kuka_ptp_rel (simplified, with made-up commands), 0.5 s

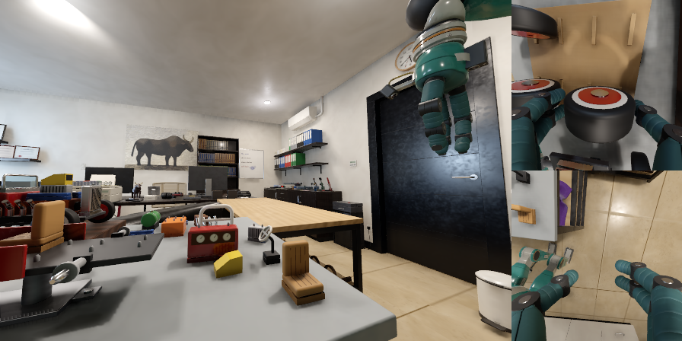R joints 126 105 -67 117 117 -106 115, 392 -348 216, 0 0 -100, 35 -94 0, 48, tips 0 -33 145, 12 32 147, -12 32 147. L joints 124 102 -110 77 -72 93 -6, 423 581 50, -27 1 -96, 96 -3 -28, 83, tips 0 53 146, 12 -49 147, -12 -45 147. Torso joints 354. Base. Camera 178 -14 154, 99 -16 7, -16 -99 0

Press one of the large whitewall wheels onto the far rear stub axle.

L: PTP_REL {A1 0.61, A2 0.25, A3 0.55, A4 -0.07, A5 -0.31, A6 1.16, A7 0.03}
L: GRIP(60.8)
L: SET_thumb({thumb_x 0.0, thumb_y -40.4, thumb_z -10.1})
L: SET_index({index_x 0.0, index_y 32.6, index_z -6.0})
L: SET_middle({middle_x 0.0, middle_y 30.6, middle_z -7.1})
